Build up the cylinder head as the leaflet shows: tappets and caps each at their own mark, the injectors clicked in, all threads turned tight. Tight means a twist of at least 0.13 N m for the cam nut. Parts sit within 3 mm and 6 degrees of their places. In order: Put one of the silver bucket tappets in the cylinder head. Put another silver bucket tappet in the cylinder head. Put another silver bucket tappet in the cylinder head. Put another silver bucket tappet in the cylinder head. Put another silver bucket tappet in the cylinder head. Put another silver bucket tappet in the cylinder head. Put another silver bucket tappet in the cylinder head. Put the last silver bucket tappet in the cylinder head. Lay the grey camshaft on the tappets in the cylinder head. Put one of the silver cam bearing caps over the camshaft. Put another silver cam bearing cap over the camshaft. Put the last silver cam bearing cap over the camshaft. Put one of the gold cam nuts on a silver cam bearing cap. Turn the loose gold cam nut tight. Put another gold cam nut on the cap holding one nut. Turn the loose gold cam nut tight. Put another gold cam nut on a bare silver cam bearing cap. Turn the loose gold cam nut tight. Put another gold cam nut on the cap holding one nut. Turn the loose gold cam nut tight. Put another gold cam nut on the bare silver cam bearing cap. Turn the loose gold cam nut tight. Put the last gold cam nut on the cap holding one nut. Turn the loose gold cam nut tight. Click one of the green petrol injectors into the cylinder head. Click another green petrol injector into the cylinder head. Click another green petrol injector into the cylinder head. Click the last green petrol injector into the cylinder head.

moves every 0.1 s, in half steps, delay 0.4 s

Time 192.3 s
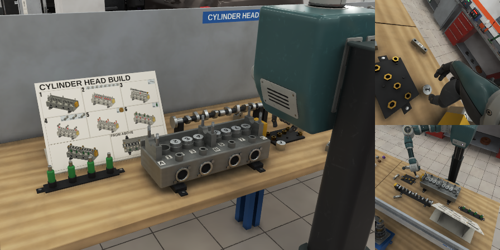C525 R595641553500600500587500450046t515516624i524578625m506577625r490541566l479540559e631546536

R500500497
R500510494
R500524492
R502542490
R500554489
R499554493
R497546494
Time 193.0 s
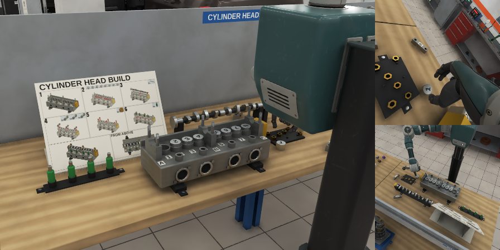C525 R595641553500600500587500450046t515516624i524578625m506577625r490541566l479540559e631546537

R500534497
R499522496
R500510497
hold
hold
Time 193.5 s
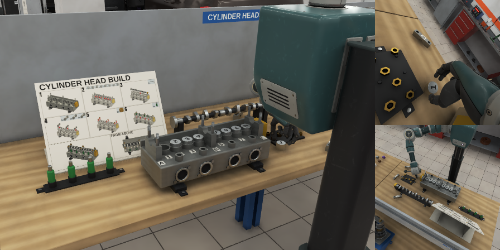C525 R595654551500600500587500450046t515516624i524578625m506577625r490541566l479540559e627553537

R500498497500502500500
hold
hold
Rt500506500i500494500m500495500
Rt500511500i500489500m500489500
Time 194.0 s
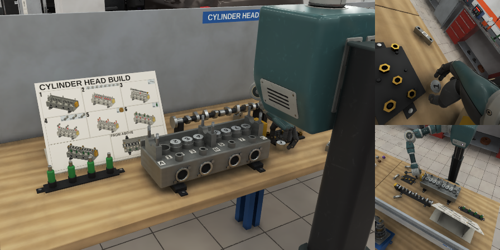C525 R595657551500600500587500450046t515516624i524578625m506577625r490541566l479540559e626555537

Rt500512500i500488500m500488500
Rt500504500i500487500m500488500
Rt500503499i499498499m500500499
Rt501514496i498496498m500497497r500500498l500500498
Rt503526492i498494497m500495496r500500497
Rt503525492i499490497m500491496l501500497
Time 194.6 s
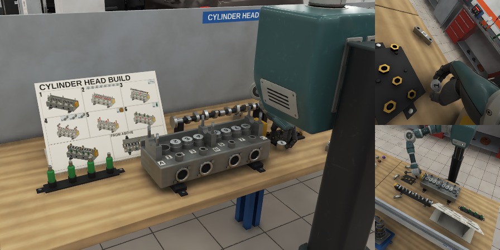C525 R595657551500600500586500449030t515523625i524569626m506569625r490541566l479540559e626555537

Rt503524493i499486496m500488496r500500497
R497496497m500487496r500500497l501501498
R499494499l500500498
R499490499t502523493r500500497l500500498
R500484497
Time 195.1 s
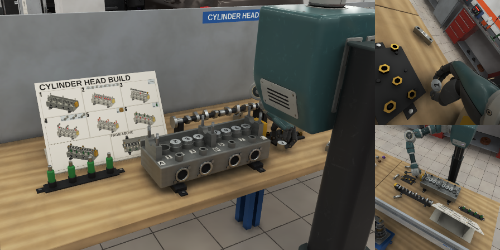C525 R595657551500600500586500449027t515526623i524569625m506568625r490540563l479540557e626555537

R500472497r500501497l500501498
R500450497
R499426496
R499406496500494500500r500501498l500501498
R499390496500488500500
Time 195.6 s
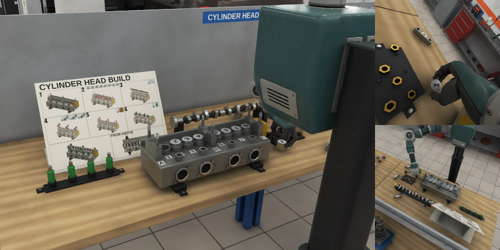C525 R595656551500600500586500449027t515525624i525568625m506568625r490540559l479540554e627554537

R499382496501474499500
R495380494501460499500
R481386488501446499500r500501499e513440493
R460394477500438500500
R435416465500434497500
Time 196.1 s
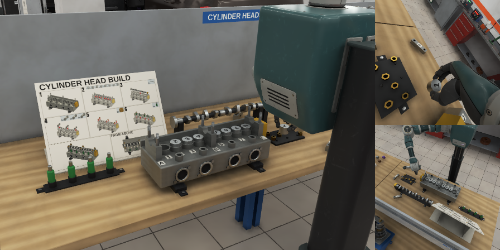C525 R595637551500600500588500453027t515525624i525568625m506568625r490542557l478542551e634544536

R411446454500434497500
R397474448500434497500
R390492447500434500500e400474522
R392502445500432500500e392466516
R393502444500432500500e391472509
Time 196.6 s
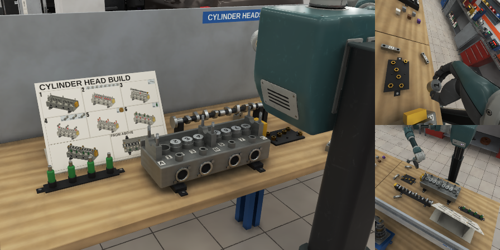C525 R588609548500600500600500497027t515525624i525568625m506568625r490543556l478542551e635531535

R393502444500434500500e397488503
R393502447500434500500e402494498
R393504447500434500500e405496492
R392502445499434501500e411496487
R392502445499434501500
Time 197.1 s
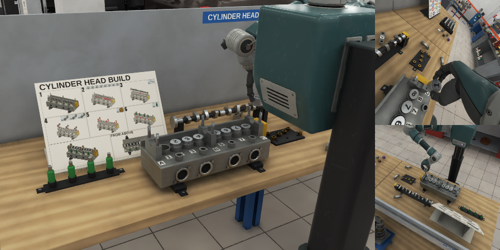C525 R561607535501600500585499553027t515525624i525568625m506568625r490543556l478542551e610524540

R392502445501434501500
R393502444501432501500e430508481
R392502445501432501500e438510481
R393502447500434500500
R393502447500436500500
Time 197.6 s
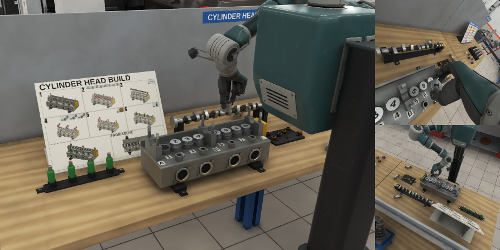C525 R534608523501600500541500591027t515525624i525568625m506568625r490543556l478542551e585523537

R393508447499442501500
R396520450500454503500
R412540459500470503500e453564481
R440564471500484503500e472610493
R468576486e494628500
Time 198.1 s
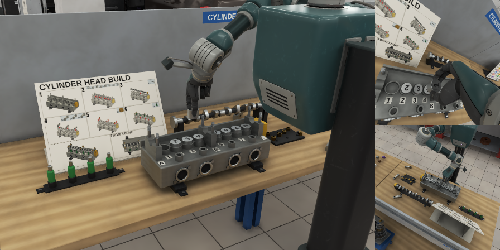C525 R506609510501600500484500599027t515525624i525568625m506568625r490543556l478542551e567524531

R489572497e503604497
R500556500e509574497
R503538500
R501520499500500500500
hold
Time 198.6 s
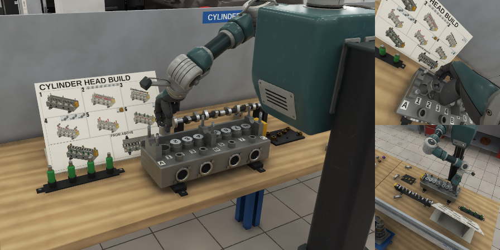C525 R487620501500600500460500592027t515525624i525568625m506568625r490543556l478542551e557542527

hold
hold
hold
Rt503524493i497487496
R501500499
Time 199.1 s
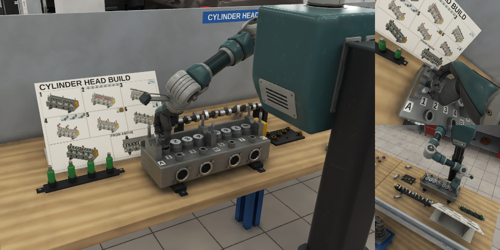C525 R487629501500600500460500592027t515525624i525568625m506568625r490543556l478542551e558552526

hold
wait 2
R499504496e501512499
R497510494e503524497
R499516496
R500516497
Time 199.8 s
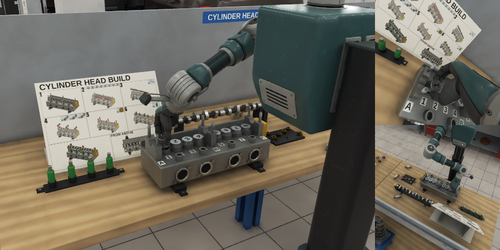C525 R487629501500600500460500592027t516525624i524568625m506567625r490543556l478542551e558552526

R500514497
R500512497
hold
R500502497
hold
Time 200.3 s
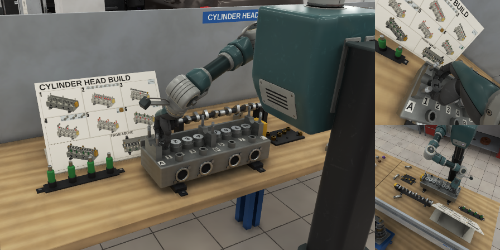C525 R487633501500600500460500592027t516525624i524568625m506567625r490543556l478542551e559556526

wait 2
Rt501512497i499493498m500494498
Rt500499500i500499500m500499500
R501496499i500501500m500501500
R500494497t500499500i500502500m500502500
R500484497t500499500i500503500m500503500
R500474497t500498500i500503500m500503500
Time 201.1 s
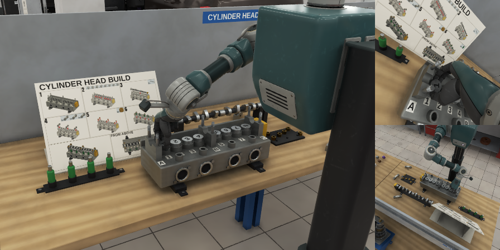C525 R487634500500600500460500592028t516525624i524568625m506567625r490543556l478542551e558557525

R501464499t500493500i500507500m500508500r500500503l500499503
R500462497t500494500r500499504
R500466497m500505500r500498507l501498506
R500476497r500499504l501499503
R501486499r500500504
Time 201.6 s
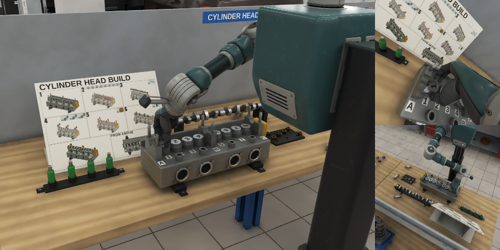C525 R487630500500600500460500592035t516522624i524572625m506571625r490543556l478542551e558555526

Rr500500502l500500502
Rt499500500
Rr500500502
Rl500500502
Rr500500502
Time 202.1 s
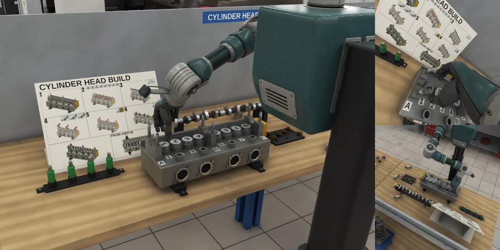C525 R487624500500600500460500592046t516516624i524577625m506577625r490541563l479540556e559551527

Rr500499501
Rr500499501
R499500496
hold
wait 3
Rt500497501i499505501m500496498
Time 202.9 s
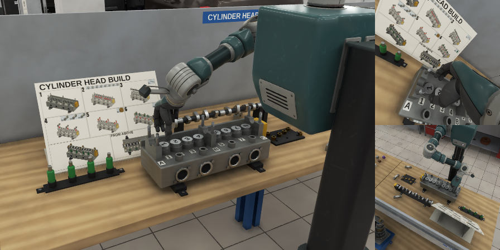C525 R487624500500600500460500592046t515516624i524577625m506577625r490540566l478540559e559551527

Rt500489502i497514502m499480487
Rt500479500i494523500m499472472
Rt501476498i494523497m500472458
Rt500482497i494514496m501486464
Rt500490498m501495478
hold
Rm500499497
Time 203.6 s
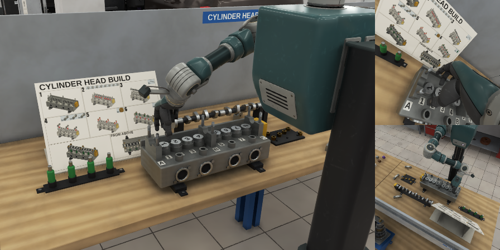C525 R487624500500600500460500592054t515506626i521591627m505558612r490540566l478540559e559551527

hold
R500496500m500500499
R503484503
R508474512500502500500
R523474533500506500500
R536482559501512499500
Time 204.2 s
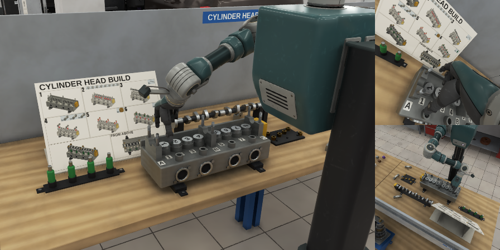C525 R487624500500600500460500592071t515488623i515605623m506543575r490540566l478540559e559551527

R547492579500522497500
R551498587499530496500
R551500587499536496500
R549500585500538494500
R550500582499538493500
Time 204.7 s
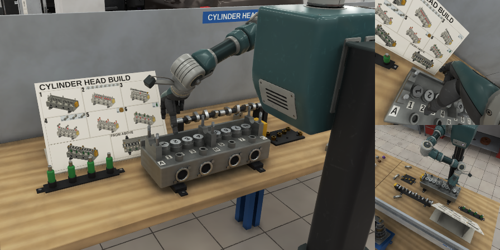C525 R492619509501600500466500594072t515488623i515605623m506544574r490540566l478540559e564547531

R548500584499538493500
R549500585499538496500e542504513
R549500585499538496500e536508510
R551500584497538494500
R548500584497538494500
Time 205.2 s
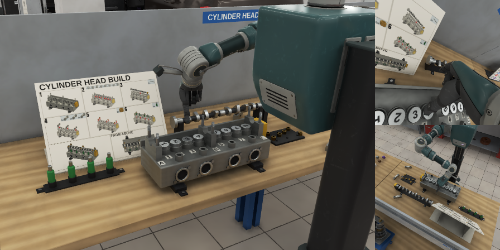C525 R505620531505600498497502600072t515488623i515605623m506544574r490540566l478540559e576546536

R548500584497538494500
R548500584497538497500
R548500584497538497500
R549500585497538497500
R551500584496538496500
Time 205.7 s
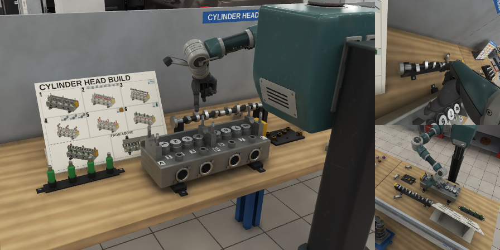C525 R518620553508599493530504595072t515488623i515605623m506544574r490540566l478540559e586547539

R550500582497534497500
R547500579497528497500
R541504571499520499500
R534514554500512500500
R521522535
